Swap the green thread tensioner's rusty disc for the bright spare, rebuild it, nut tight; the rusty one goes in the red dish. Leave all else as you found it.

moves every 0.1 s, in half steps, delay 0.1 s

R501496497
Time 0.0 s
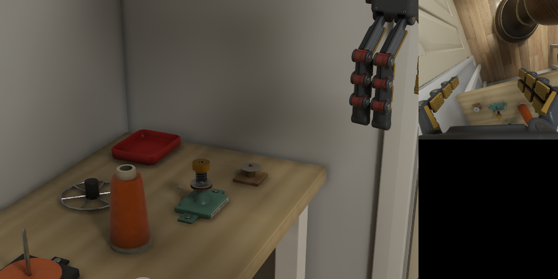C522 R555573447500600499438499422132e559430374

B503498500
B511494500
B522489500
B531484500
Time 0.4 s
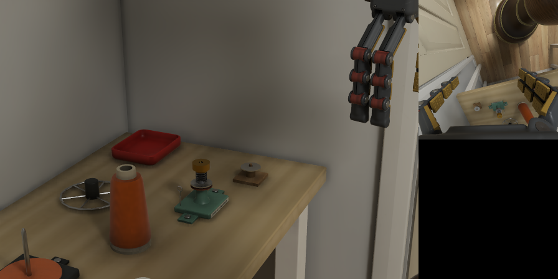C522 R555573448500600499438499422132e558430375

B537480499
B538479499
B536481500
B529485500
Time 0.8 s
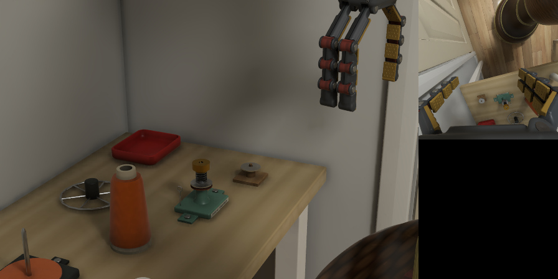C522 R547574466500600499438499422132e552430390

B519490500
R502494490
hold
hold
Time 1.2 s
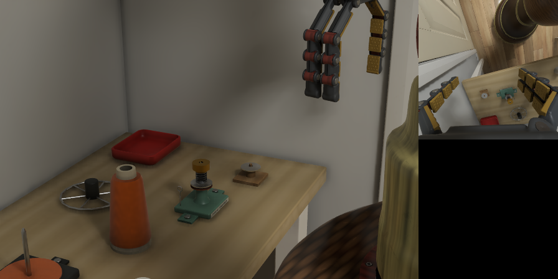C522 R544573472500600499438499422132e548429397

hold
hold
hold
hold
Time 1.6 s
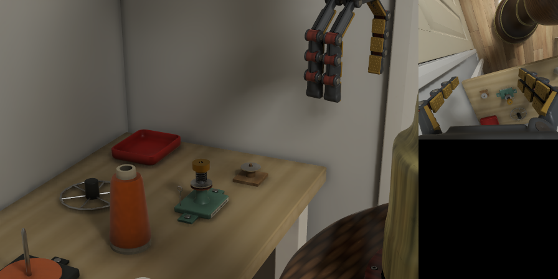C522 R545574472500600499438499422132e548430398

hold
R494498496500514500460
R483502502500532500460
R469504505500558500460
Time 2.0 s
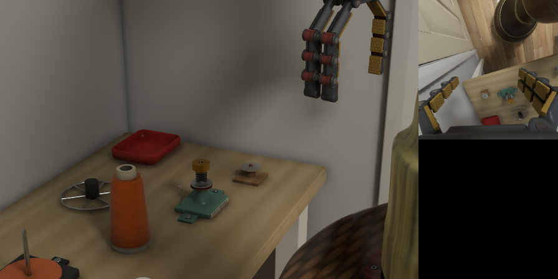C522 R544574472500600499433499426132e548430398

R459506507500576500500
R454508507501590502500
R450508507501596502460
R450508507503600501460
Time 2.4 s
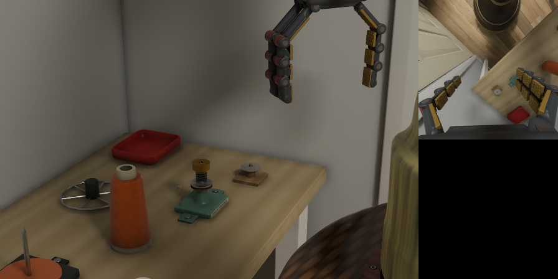C522 R537575473500600499407500462125e545431401

R448508508501600502460
R450510507501600502460
R450510507501600502460
R448508508501600502460
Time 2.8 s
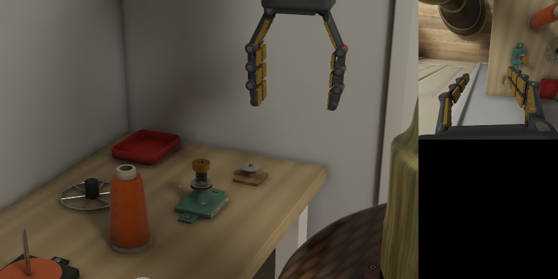C522 R525578476500600500408500539092e541433403

R448508508501602502460
R448508508501602502460
R450510507501602502460
R452508506501602502466
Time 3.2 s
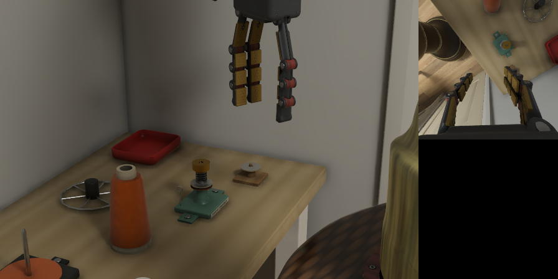C522 R515581478500600500455500589072e536436406

R454508507501602502500
R458506505501604502500
R464508505501608502500
R469506505501610502500
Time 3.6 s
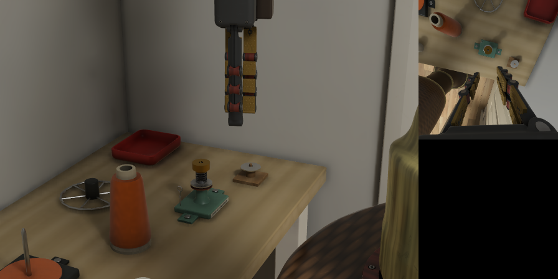C522 R507583479500600500515500599042e531438409

R470508504501606502500
R462518505500578500500
R453528505500546500500
R460534505500520500500
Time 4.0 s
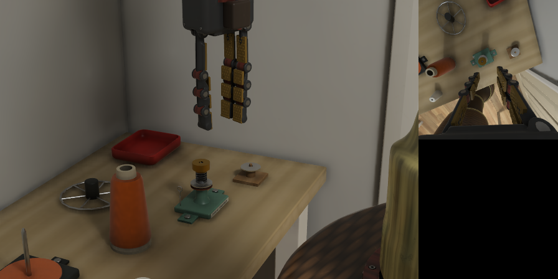C522 R499586481501600500577500564042e527441412

R475530504501506502500
R493518499
hold
R503496496
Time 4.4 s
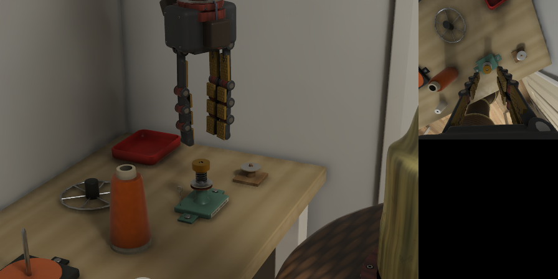C522 R494592482500600500580500560042e523446416

hold
hold
hold
hold
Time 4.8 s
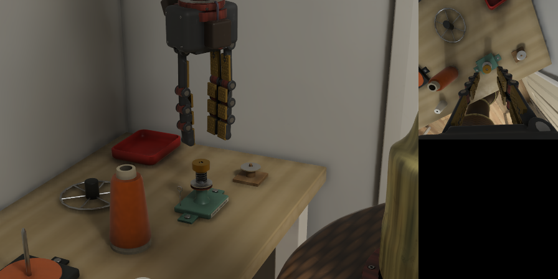C522 R494592482500600500580500560042e523446416

R500494496
hold
R500494496
hold
hold
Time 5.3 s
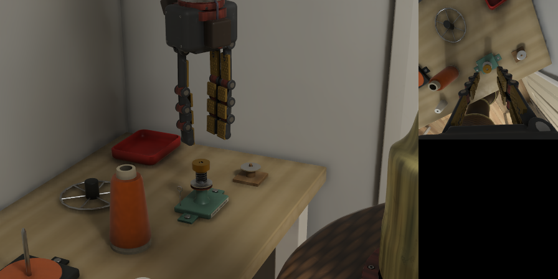C522 R494592482500600500580500560042e523445416

R496512497500502500500
R495528498
R494544496500502500500
R495546498500502500500
R498542496
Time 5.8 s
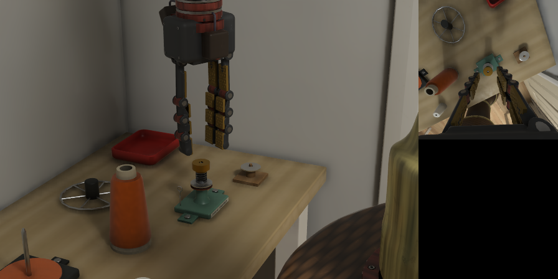C522 R493597482500600500580500560042e522448418

R501532497
R501516497
hold
hold
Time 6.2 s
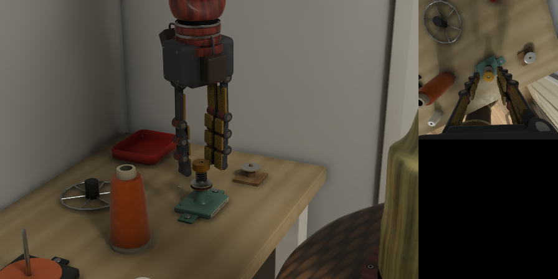C522 R493604482500600499581500559042e520453422

R501496497503500501460
R501498497500500500460
R501496497500500500460
hold
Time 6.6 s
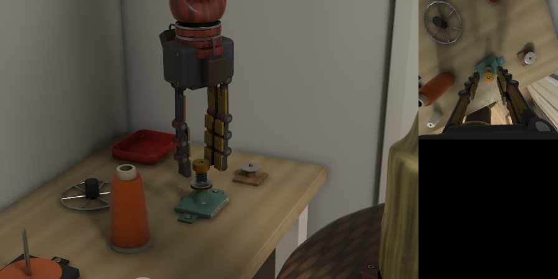C522 R493604482500600500581500559042e520453422

hold
R501498497500500500463
hold
hold
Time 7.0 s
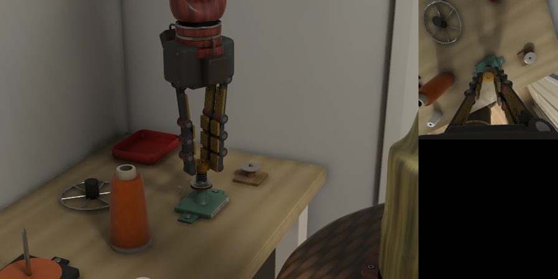C522 R493604482500600500581500559025e520453422

hold
hold
hold
hold
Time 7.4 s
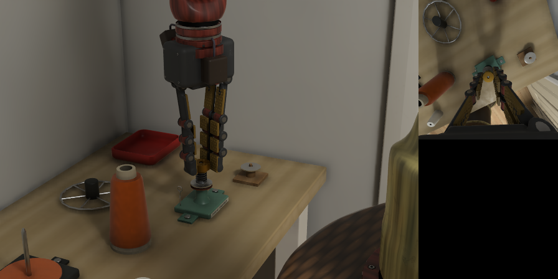C522 R493604482500600500581500559024e520453422

R498496496500452500500
R500496496500402500500
R500496496500372500500
R500496496500368500500
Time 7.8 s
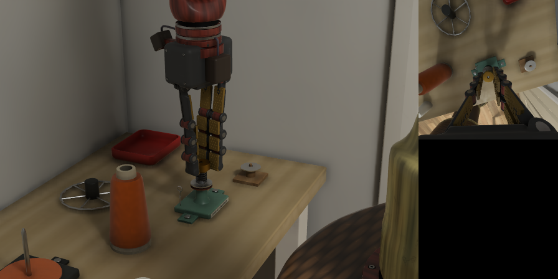C522 R493604482500600499559500581024e520453422

R500496496500368500500
R501496497500368500500
R501496497500370500500
R501496497502370499500
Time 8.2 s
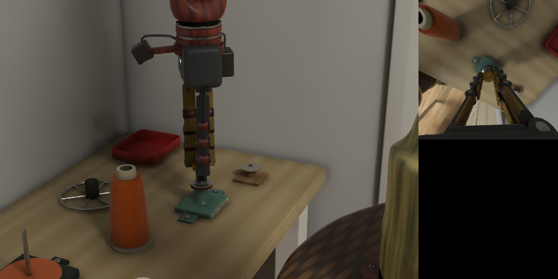C522 R493604482500600499473501596024e520453422

R501496497502370499500
R501496497500368500500
R501496497500368500500
R501496497500370500500
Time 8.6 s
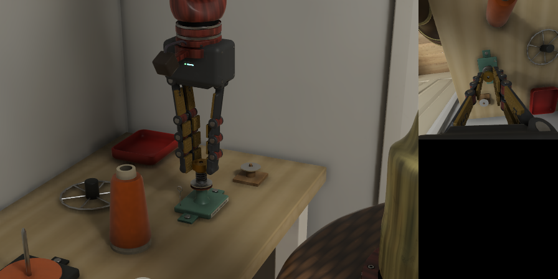C522 R493604482500600500413500549024e520453422

R501496497502370499500
R501496497502370499500
R501496497502370499500
R501496497501370497500
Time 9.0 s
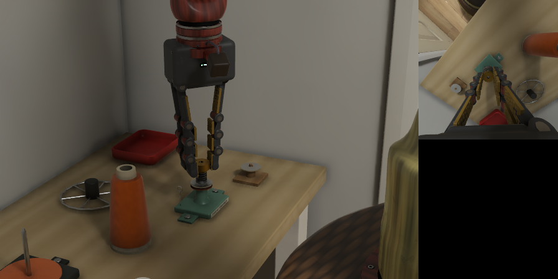C522 R493604482500600500412500452024e520453421

R501496497501368497500
R501496497501368497500
R501496497502370499500
R501496497502370499500
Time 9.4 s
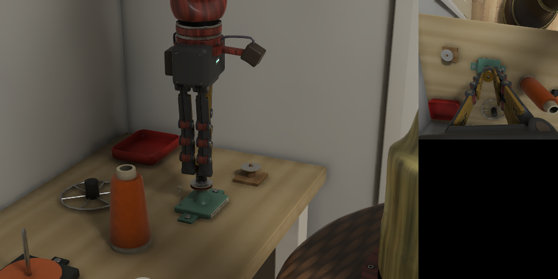C522 R493604482500600500483500402024e520453422

R501496497502370499500
R501496497502368499500
R501496497502368499500
R499496498502370499500
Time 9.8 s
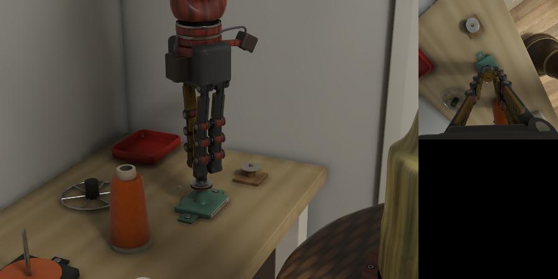C522 R493604482500600499557500418024e520453422

R499496498502370499500
R499496498502378499510
R499496498503418501500
hold
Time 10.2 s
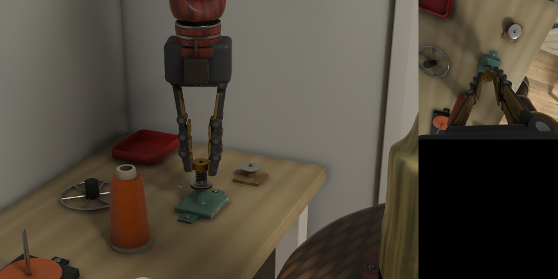C522 R493604482500600499600500503024e520453422

hold
hold
R502496495500500500500
hold
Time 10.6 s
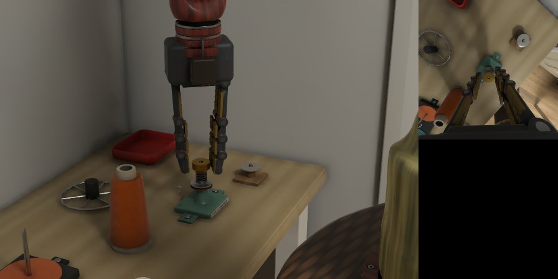C522 R493604482499600500598501519034e520453421

hold
hold
R500498500500550500500
R500498500500600500500
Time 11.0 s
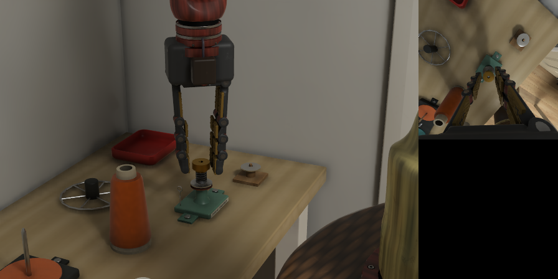C522 R493604482499600500598501519034e520453421

R502496499500628500500
R501496497500630500500
R501496497500632500500
R501498497500632500500
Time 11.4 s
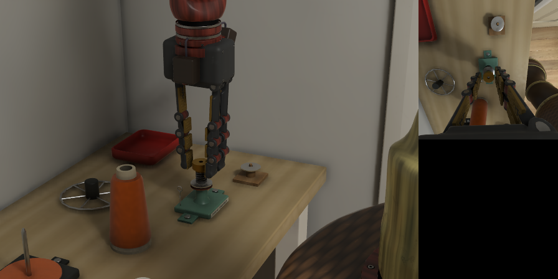C522 R493604482500600500584500446034e520453421

R501496497501630502500
R501496497501630502500
R501496497500630500500
R501496497500630500500
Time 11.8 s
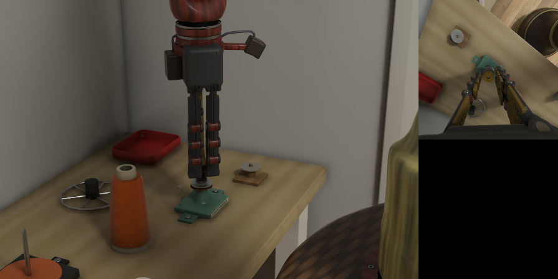C522 R493604482500600500509500400034e520453421

R501496497500630500500
R501496497501630502500
R501496497501630502500
R501496497501632502500
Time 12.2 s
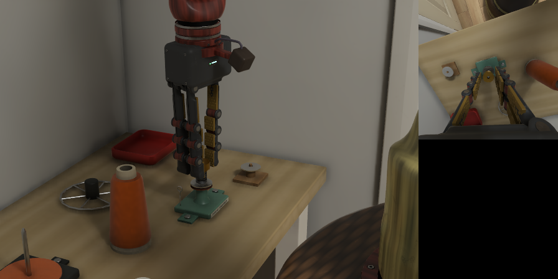C522 R493604482500600500436500423034e520453421

R501496497498632501500
R501496497498630501500
R501496497500630500500
R500496496500630500500
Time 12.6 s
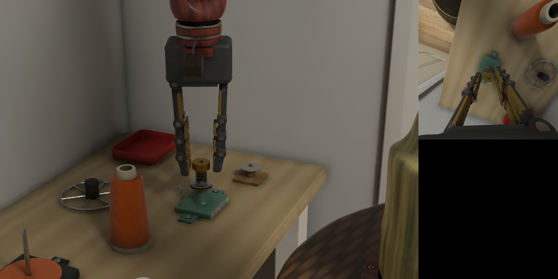C522 R494604482500600499401500513034e520453421

R500496496501630502500
R499496498501630502500
R499496498500630500500
R499498498500622500466
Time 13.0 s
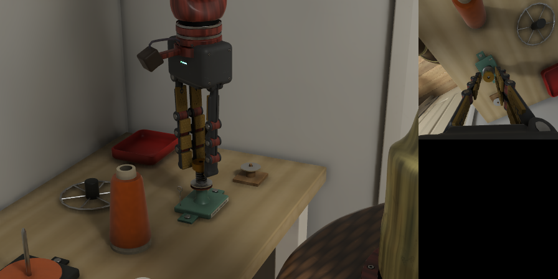C522 R493604482500600500448500586034e520453421

R498498496500582500500
R500496496
hold
hold
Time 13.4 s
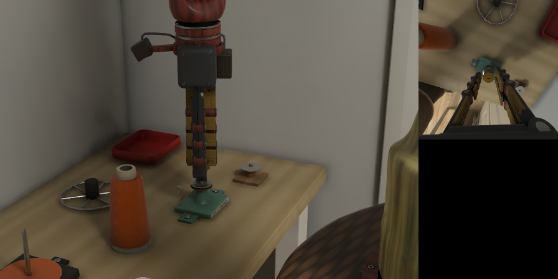C522 R493604482500600499505501600032e520453421

hold
hold
hold
hold
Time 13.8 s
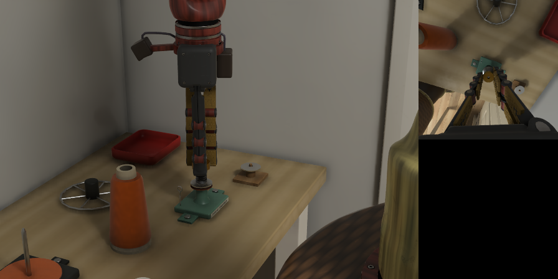C522 R493604482500600499504501600024e520453421

hold
R501496497502492499500
R501496497502452499500
R501496497500404500500
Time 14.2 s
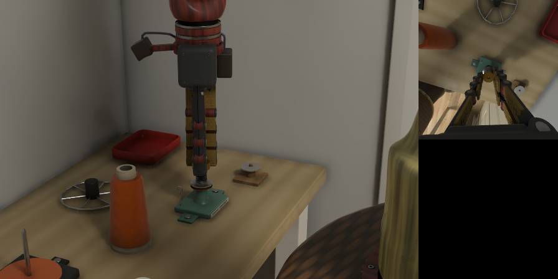C522 R493604482500600499503501600024e520453421

R501496497500376500500
R502496499500370500500
R502496499500370500500
R502496499500370500500
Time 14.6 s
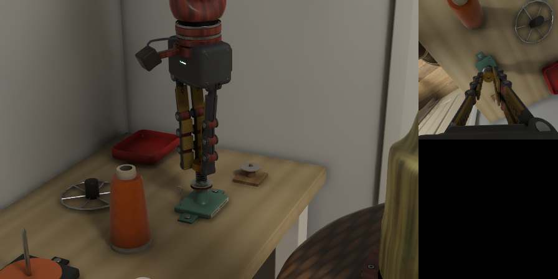C522 R493604482500600500434500575024e520453421

R502496499502370499500
R500496500502370499500
R499496498502368499500
R499496498502368499500
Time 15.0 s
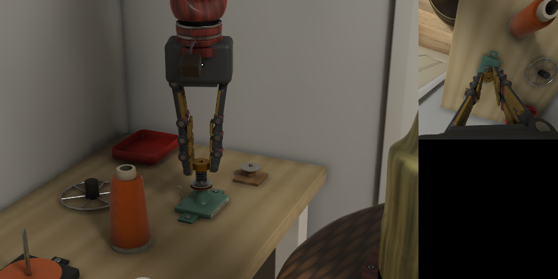C522 R494604482500600500400500507024e521453421

R499496498502370499500
R499496498502370499500
R499496498502370499500
R499496498502370499500
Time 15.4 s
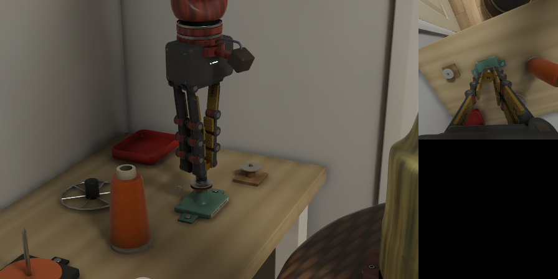C522 R494604482500600500433500426024e521453421

R499496498502370499500
R499496498502368499500
R498496496502368499500
R498496496502370499500
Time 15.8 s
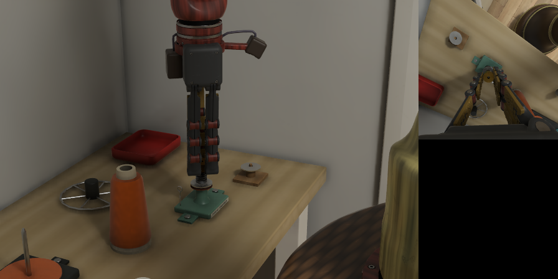C522 R493604482500600499527499404024e521453421

R498496496502370499500
R500496496502370499500
R500496496502368499500
R500496496500378500510
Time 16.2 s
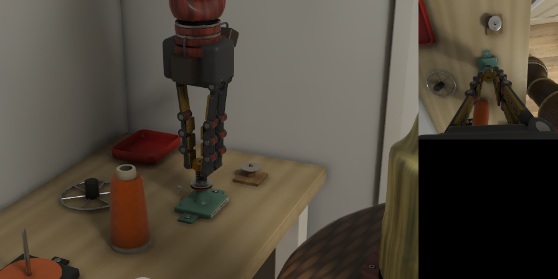C522 R493604482500600500592500461024e520453421

R500496496500420500509
R501496497500466500500
hold
R501496497
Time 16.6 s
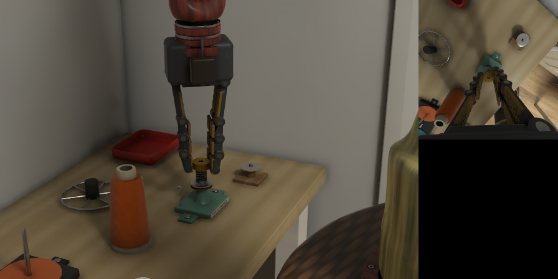C522 R493604482500600500598500518027e520453421

hold
hold
hold
R501496497501550502500
R501496497501600502500
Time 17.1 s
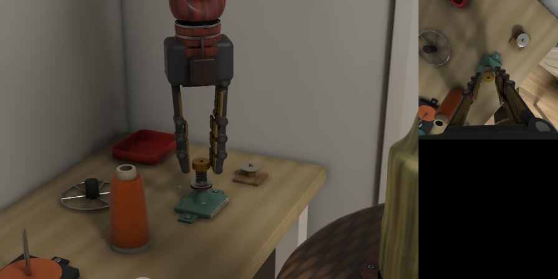C522 R493604482500600500598500518033e520453421

R501496497500628500500
R500496500500630500500
R500498500500630500500
R501498497500630500500
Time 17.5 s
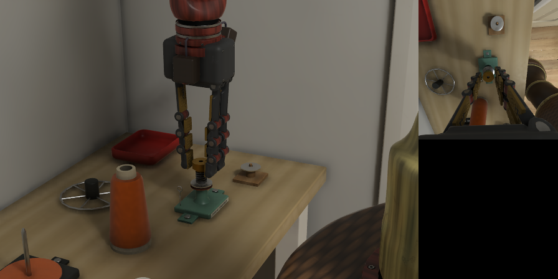C522 R493604482500600500584500446033e520453421

R501496497500630500500
R501496497500630500500
R501496497501632502500
R503498496501632502500
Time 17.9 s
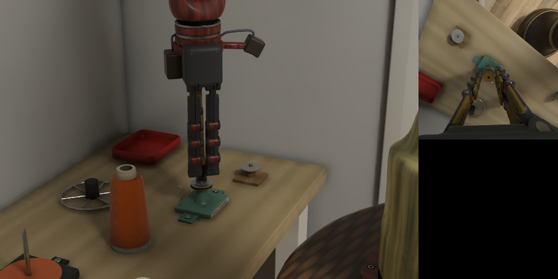C522 R493604482500600500510500400033e520453421

R501496497500630500500
R501496497500630500500
R501496497500630500500
R503496496501630502500
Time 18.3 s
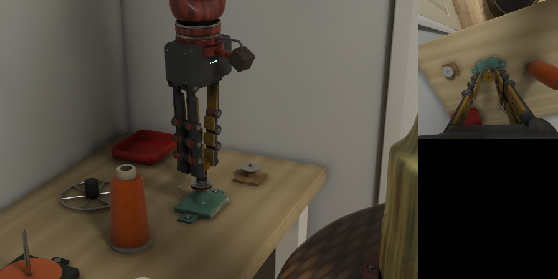C522 R493604482500600500428500431033e520453421

R502496495501630502500
R500496496501630502500
R500498496498630501500
R499498498498632501500
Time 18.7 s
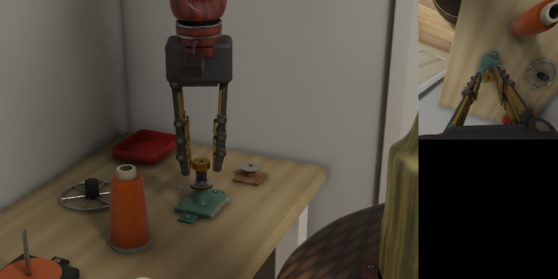C522 R494604482500600500401500513033e521453420

R501498497500632500500
R500496496501630502500
R500494496501630502500
R501496497500622500467
